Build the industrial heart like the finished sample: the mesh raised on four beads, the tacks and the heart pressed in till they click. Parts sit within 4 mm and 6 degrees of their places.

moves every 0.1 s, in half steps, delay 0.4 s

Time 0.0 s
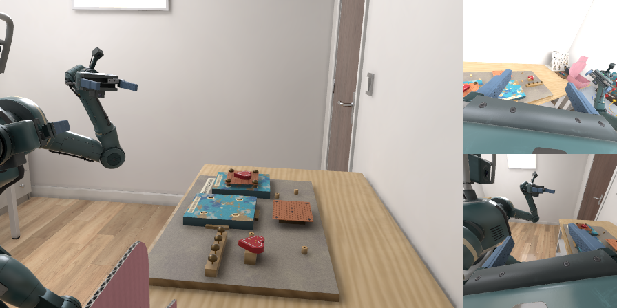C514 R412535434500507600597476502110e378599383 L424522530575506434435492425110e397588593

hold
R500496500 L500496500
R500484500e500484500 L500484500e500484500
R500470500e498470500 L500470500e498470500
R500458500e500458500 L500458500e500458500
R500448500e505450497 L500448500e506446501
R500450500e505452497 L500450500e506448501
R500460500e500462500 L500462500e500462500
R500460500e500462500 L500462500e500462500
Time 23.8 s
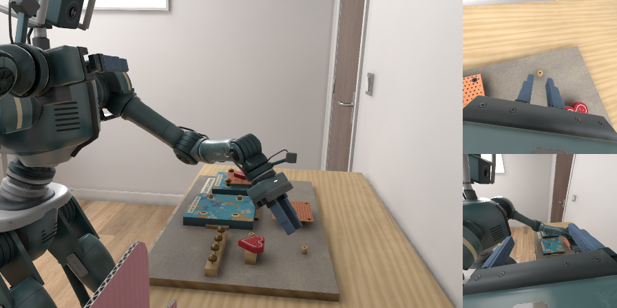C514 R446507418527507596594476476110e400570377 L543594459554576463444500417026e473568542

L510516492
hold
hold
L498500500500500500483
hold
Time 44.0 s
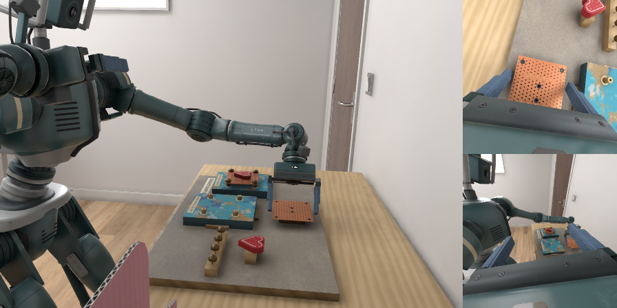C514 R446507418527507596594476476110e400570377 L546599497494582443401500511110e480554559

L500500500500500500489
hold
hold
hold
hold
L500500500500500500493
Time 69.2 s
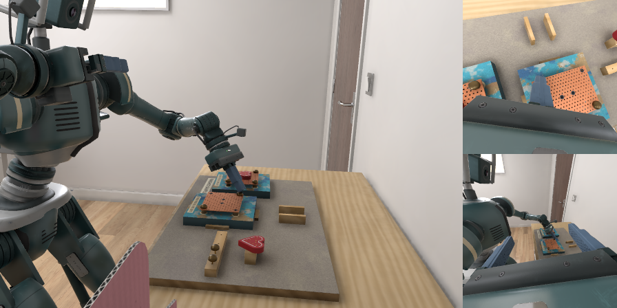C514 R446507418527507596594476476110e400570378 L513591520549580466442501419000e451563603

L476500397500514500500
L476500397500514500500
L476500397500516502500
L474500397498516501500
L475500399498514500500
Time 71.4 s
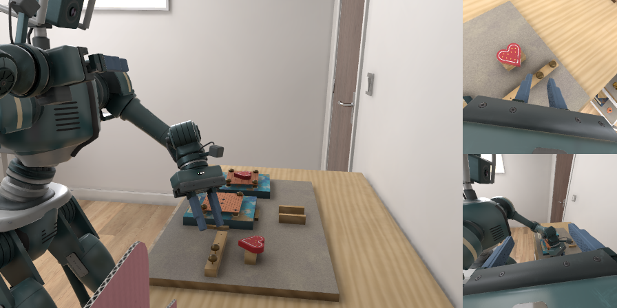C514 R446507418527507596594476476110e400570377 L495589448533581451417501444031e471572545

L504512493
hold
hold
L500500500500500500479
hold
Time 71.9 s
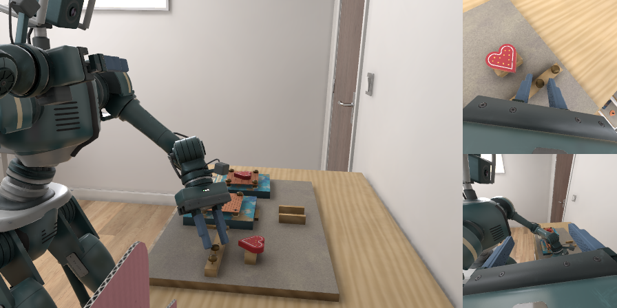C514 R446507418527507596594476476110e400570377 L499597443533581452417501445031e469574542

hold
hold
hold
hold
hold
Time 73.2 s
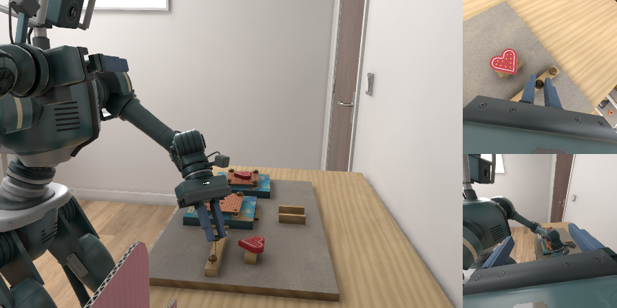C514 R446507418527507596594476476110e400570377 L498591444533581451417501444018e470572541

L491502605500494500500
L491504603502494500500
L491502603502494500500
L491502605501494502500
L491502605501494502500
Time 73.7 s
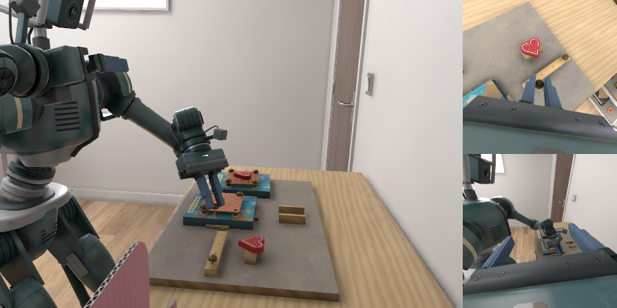C514 R446507418527507596594476476110e400570378 L497582466536581453420500440018e471571556

L491502605500494500500
L491502603500494500500
L491502603500494500500
L491504597502494500500
L493510579502494500500
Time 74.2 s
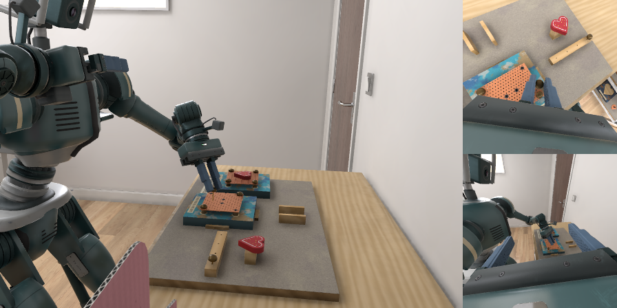C514 R446507418527507596594476476110e400570377 L494582494538581456424500435018e463570583

L494516556
L498516533500498500500
L501512515
L501508504
L500504500
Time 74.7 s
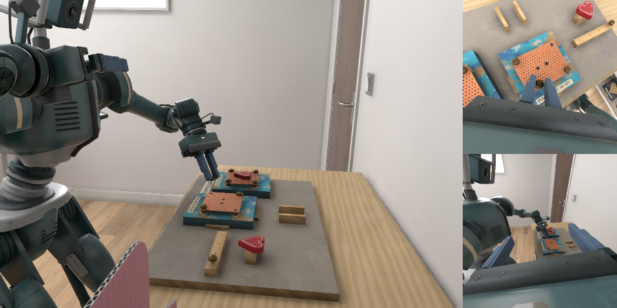C514 R446507418527507596594476476110e400570378 L492584519540581458427500431018e447558610

hold
hold
hold
hold
hold
L500502500
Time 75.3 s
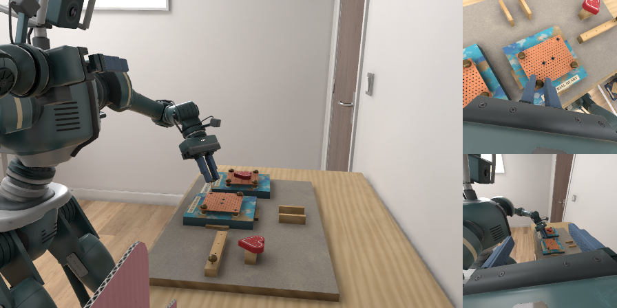C514 R446507418527507596594476476110e400570377 L492586523540581458428500431018e442554614

L498506500
L498510500
L500512500
L500512500
L500510500
L500510500
L500512500
L500510500
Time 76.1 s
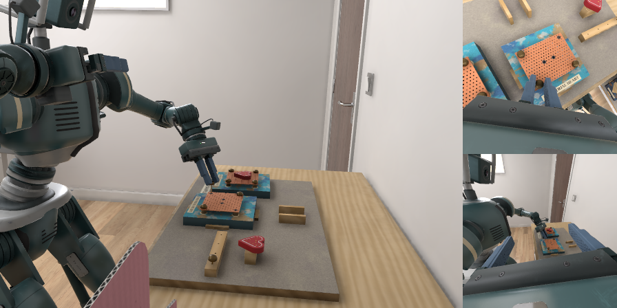C514 R446507418527507596594476476110e400570377 L492589522540581458428500431018e442555614

L500510500
L498512500
L498512500
L500510500
L500510500
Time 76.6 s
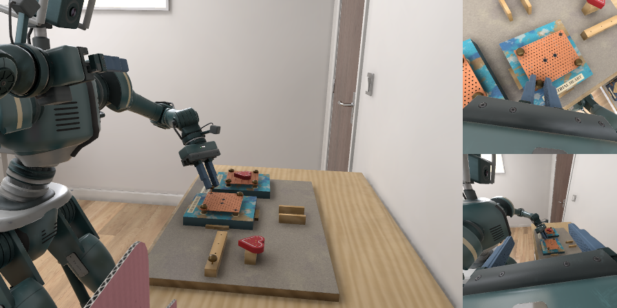C514 R446507418527507596594476476110e400570377 L492591522540581458428500431018e441556614

L500508500
hold
hold
hold
L500500500500500500510
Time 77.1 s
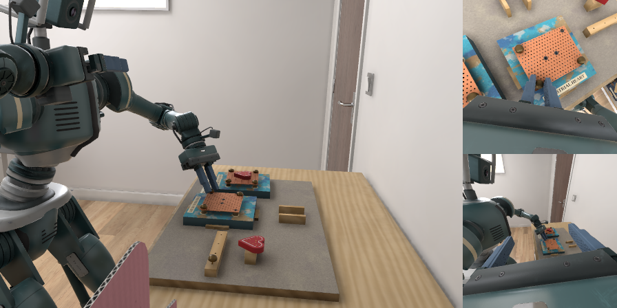C514 R446507418527507596594476476110e400570377 L492595522540581458428500431018e440557614

L500500500500500500508
hold
hold
L500492500
L500478500
L500476500500500500475
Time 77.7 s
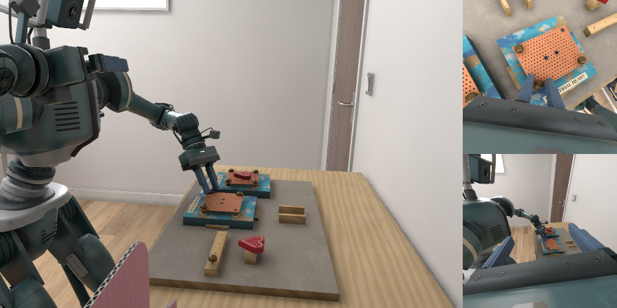C514 R446507418527507596594476476110e400570377 L492595522540581458428500431026e440557614

hold
hold
hold
hold
hold
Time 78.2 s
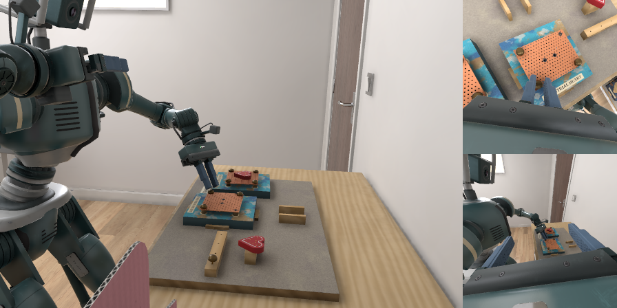C514 R446507418527507596594476476110e400570377 L492591522540581458428500431012e441556614

L500502500
L500508500
L500514500
L500518500
L500524500
L500528500
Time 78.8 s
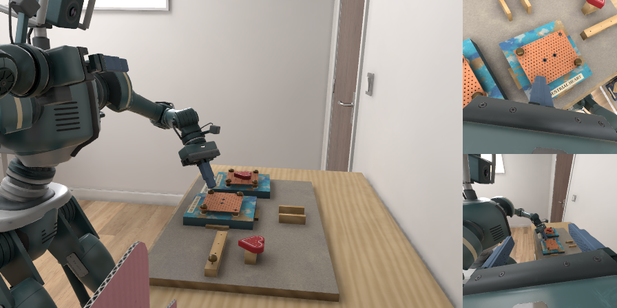C514 R446507418527507596594476476110e400570377 L492591522540581458428500431000e441556614

L502530500
hold
hold
L502506500
L502486492
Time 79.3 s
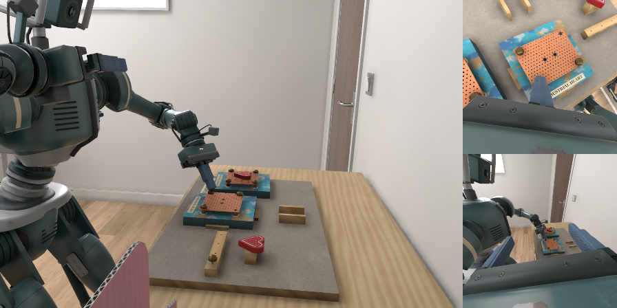C514 R446507418527507596594475476110e399570378 L492592522542580457428501431000e440556615

L504474458501504502500
L503474422500506500500
L503488402500506500500
L503498396500506500531
L503500396499506498500
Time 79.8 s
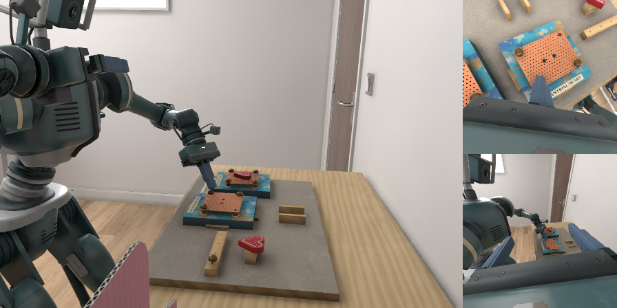C514 R447507418527507596594476476110e400570377 L492591521540581458427500431000e441557614

L503500396499506498500
L503500396498506500500
L503500396498506500500
L503500396500506500500
L503500396500506500500
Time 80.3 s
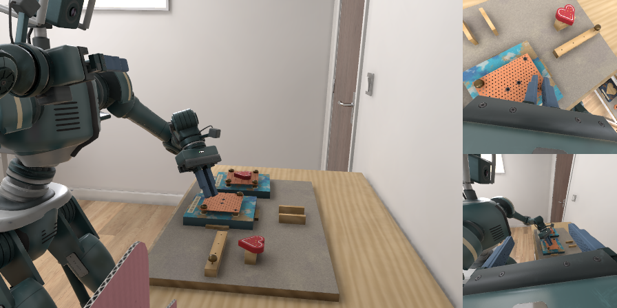C514 R446507418527507596594476476110e400570377 L493588493538581455423500436015e457573588

L503500394498506500500
L503500396498506500500
L501498402499506498500
L502500410498506500500
L503500431498504500500
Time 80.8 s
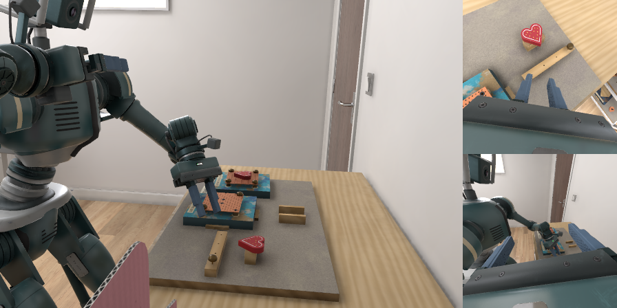C514 R446507418527507596594476476110e400570377 L493588464535581453420500440031e466577560

L504500451
L503500472
L501500488498502500500
hold
L500500500
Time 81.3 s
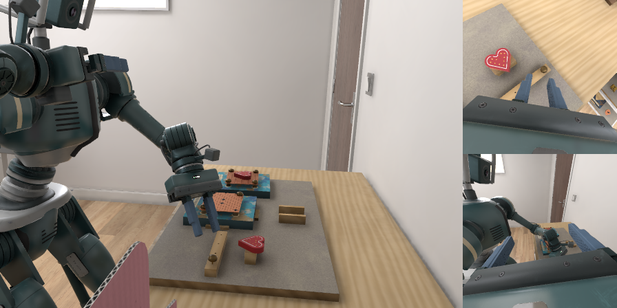C514 R446507418527507596594476476110e400570377 L494588440534581451417501444031e469573538

hold
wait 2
L506512493
L510524486
L511532480
L513532481
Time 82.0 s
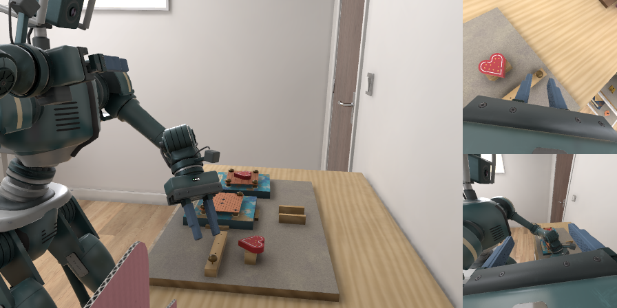C514 R446507418527507596594476476110e400570377 L494588438533580450417500445031e469572535

L513528482
L509522488
L504512493
hold
hold
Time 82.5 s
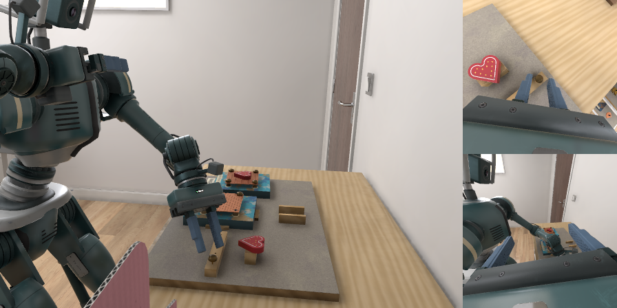C514 R446507418527507596594476476110e400570377 L496594434533580450417500445031e467573532

L500500500500500500479
hold
hold
hold
hold
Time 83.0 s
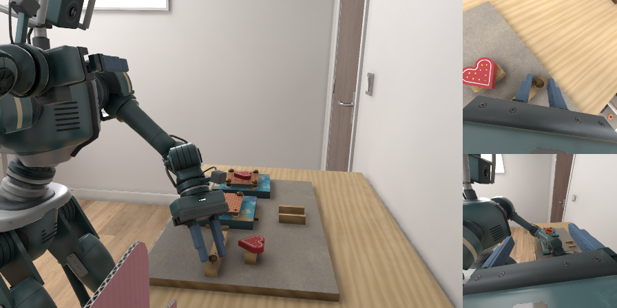C514 R446507418527507596594476476110e400570377 L497597432533580450417500445031e467573531

hold
L500478500
L500456502500498500500
L502436511500496500500
L506430526500494500500
L513452557500494500500
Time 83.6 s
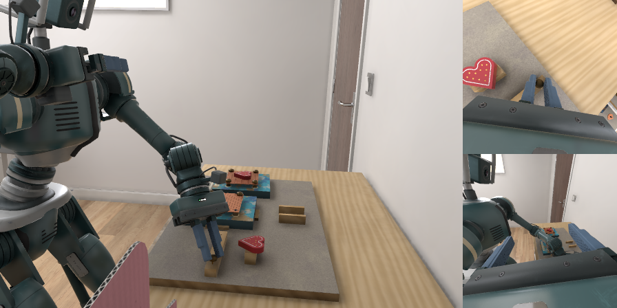C514 R446507418527507596594476476110e400570377 L497597432533580450417501445018e467573531

L517482582500494498500e508512562
L518496595500492498500
L518500595500492500500
L518502595500492500500
L519502597500492500500
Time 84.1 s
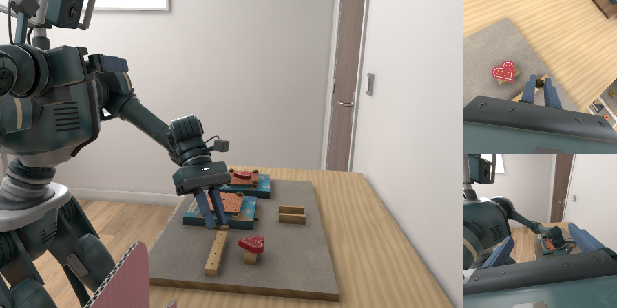C514 R446507417527507596594476476110e400570377 L499583441536580452419501441018e471569534

L518502595502494500500
L518500595502494499500
L518502593500492498500
L518504587500492500500
L514510569500494500500
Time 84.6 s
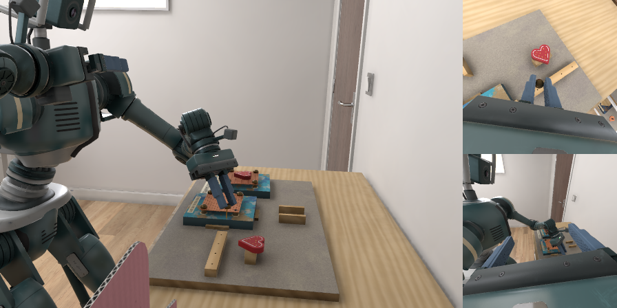C514 R446507418527507596594476476110e400570377 L504582468540579454424501435018e470573557

L508516549500496500500
L506516526
L503512511500498500500
L501506502
hold
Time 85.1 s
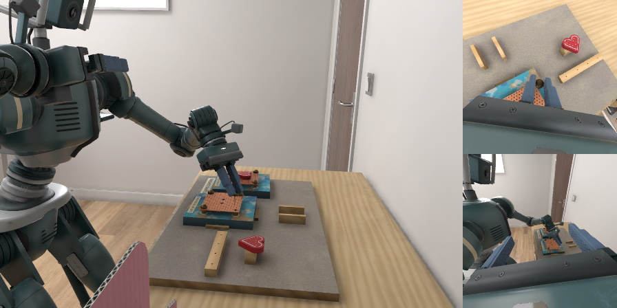C514 R446507418527507596594476476110e400570377 L509584490543579457428502431018e465572578

hold
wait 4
L500504500
L500508500
L500510500
L500510500
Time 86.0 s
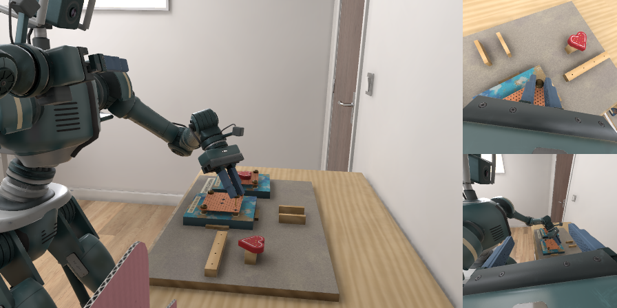C514 R446507418527507596594476476110e400570377 L509586492544579457429502430018e463572582

L500512500
L500512500
L500510500
L500510500
L500512500
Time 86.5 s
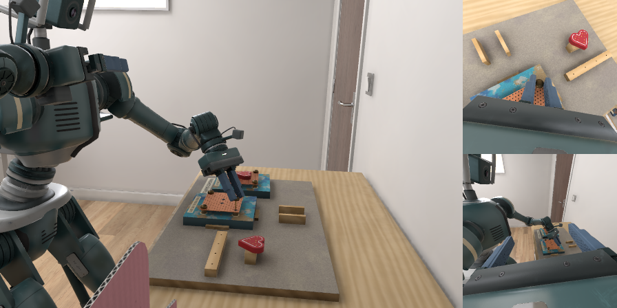C514 R446507418527507596594476476110e400570377 L509588492544579457429502430018e462573582

L500512502
L500512500
L500510500
L500510500
L500510500
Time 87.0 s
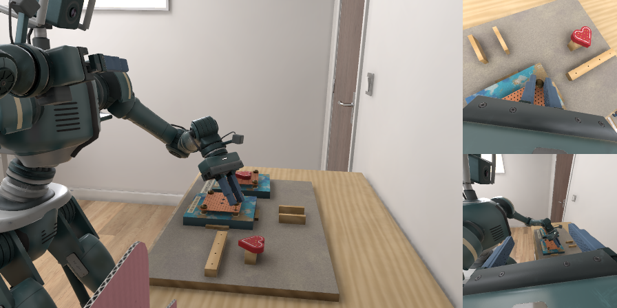C514 R446507418527507596594476476110e400570377 L509591492544579457429502430018e461574582

L500508500
L498504500
hold
L500500500
hold
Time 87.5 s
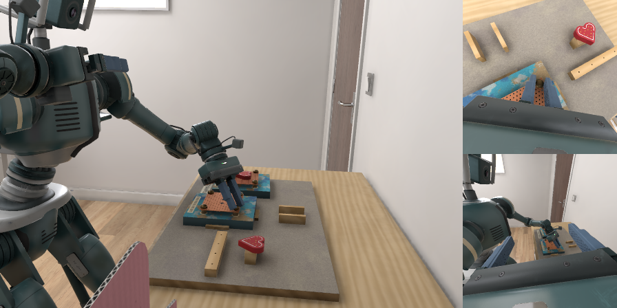C514 R446507418527507596594476476110e400570377 L510594492544579457428502430018e460575583

L500500500500500500510
L500500500500500500507
hold
hold
L502492500
L502478499
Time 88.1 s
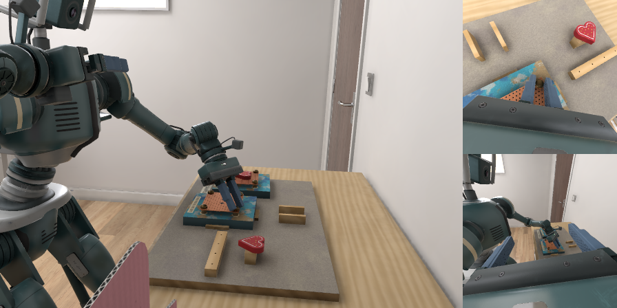C514 R446507418527507596594476476110e400570377 L509595492544579457428502430023e460575583

L500476498500500500475
L500488498
hold
L500500500
hold
hold
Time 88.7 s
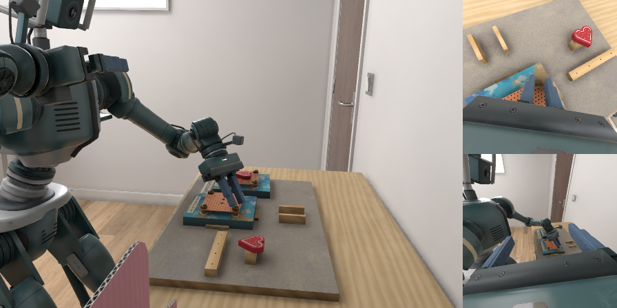C514 R446507418527507596594476476110e400570377 L510591492544579457429502430016e461574582

L500504500
L500508500
L500514500
L500516500
L500520502
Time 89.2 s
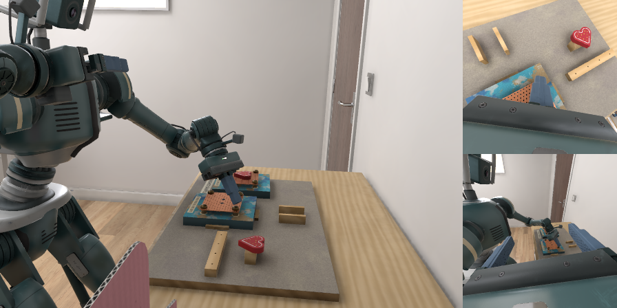C514 R446507418527507596594476476110e400570377 L510591492544579457429502430000e461574582

L497524503
L497526503
hold
L495524505
hold
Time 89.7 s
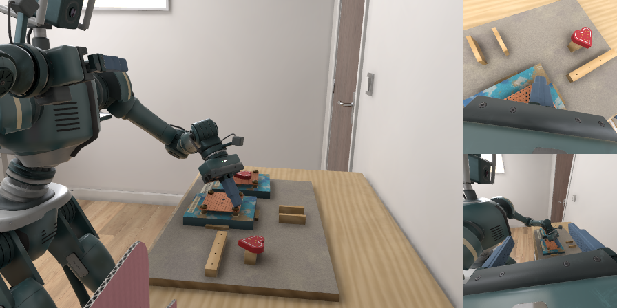C514 R446507418527507596594476476110e400570377 L510592492545578456428502430000e460575582

hold
L495502505505496505500
L496480501505490505500
L505472472503480505500
L508476440501468502500
L509488420500462500500
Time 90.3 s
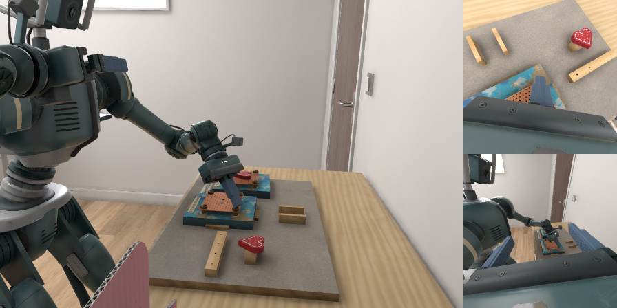C514 R446507418527507596594476476110e400570377 L510592492546577456429502430000e460575583

L509494414500462500540e534490393
L509496414500464502540e545462402
L511496414500464502540e544446404
L508498416500464500540e536438402
L506496417500466500540e526434401
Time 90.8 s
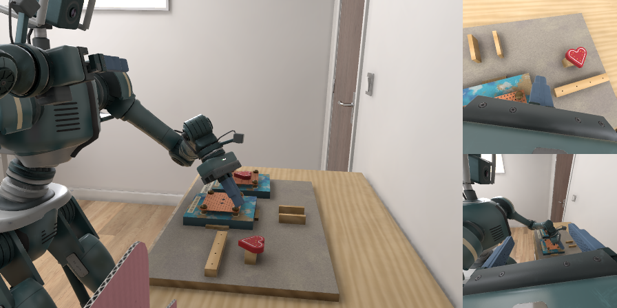C514 R446507418527507596594476476110e400570377 L511588478553579470449501414000e466576565

L506498434498472500540e514446417
L504498450498478501535e503460437
L503500470500486502500e502470459
L502500484500494500500e501482480
L499500494500498500500e501492494
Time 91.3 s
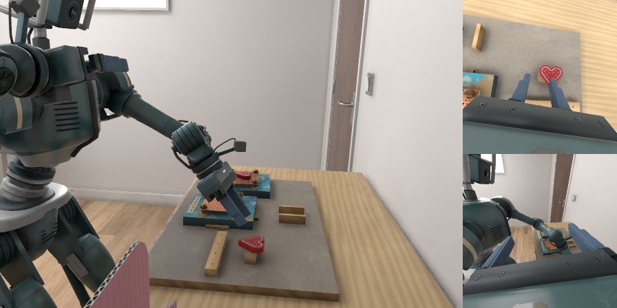C514 R446507418527507596594476476110e400570377 L514587455560579489480501402043e476562537

hold
L500500500
hold
hold
L511514498e503494503
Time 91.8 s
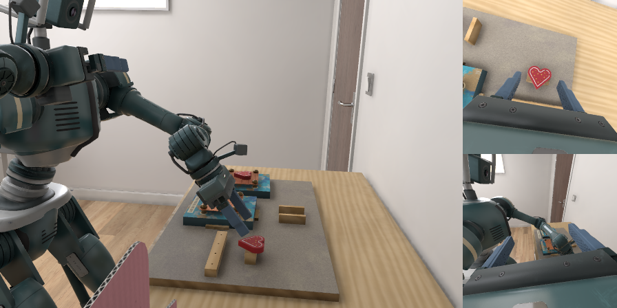C514 R446507418527507596594476476110e400570377 L514586449560580494490501401073e477554527

L519526497e505488503
L525532498e506484501
L525534498e504486501
L523530499498500500500e500498498
L517524498e499504498
L509514498
hold
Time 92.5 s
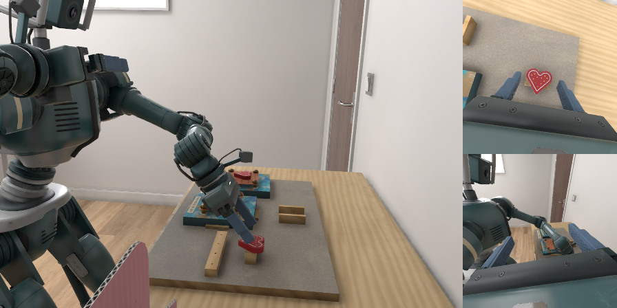C514 R446507418527507596594476476110e400570377 L518591449560580494489501401073e478552527

hold
L500500500500500500477
hold
hold
hold
